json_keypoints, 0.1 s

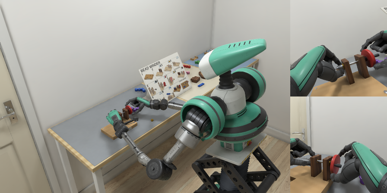R 653 139 880, 42 76 -50, 77 -1 64, 38, tips 14 11 124, 15 82 125, 6 45 63, -10 43 56, -22 42 51. L 652 247 879, 61 -50 -62, -71 0 -70, 3, tips 15 -33 124, 16 -58 126, 7 -45 63, -10 -42 56, -22 -42 51. Base. Camera -470 1009 1773, 65 -58 -50, -69 -72 -6
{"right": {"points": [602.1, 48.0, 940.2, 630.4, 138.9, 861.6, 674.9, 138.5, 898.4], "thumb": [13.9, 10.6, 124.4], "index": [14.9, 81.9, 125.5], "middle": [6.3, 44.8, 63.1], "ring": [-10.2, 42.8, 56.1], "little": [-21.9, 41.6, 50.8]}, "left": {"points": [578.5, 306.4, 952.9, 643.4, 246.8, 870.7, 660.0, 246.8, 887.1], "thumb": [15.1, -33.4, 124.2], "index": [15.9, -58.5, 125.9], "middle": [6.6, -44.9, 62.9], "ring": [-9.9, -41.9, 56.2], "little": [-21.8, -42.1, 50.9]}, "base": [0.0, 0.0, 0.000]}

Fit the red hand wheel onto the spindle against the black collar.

{"right": {"points": [601.7, 49.7, 940.6, 635.7, 140.7, 866.9, 668.7, 140.4, 894.1], "thumb": [16.9, 21.6, 123.4], "index": [15.9, 71.9, 124.5], "middle": [6.3, 44.8, 63.0], "ring": [-10.4, 43.1, 56.0], "little": [-21.5, 41.6, 50.7]}, "left": {"points": [578.4, 305.6, 952.7, 644.5, 245.8, 871.6, 658.7, 245.8, 885.7], "thumb": [16.8, -46.7, 119.6], "index": [18.4, -43.2, 120.2], "middle": [6.6, -44.9, 62.8], "ring": [-10.4, -41.4, 56.9], "little": [-21.5, -42.1, 50.7]}}
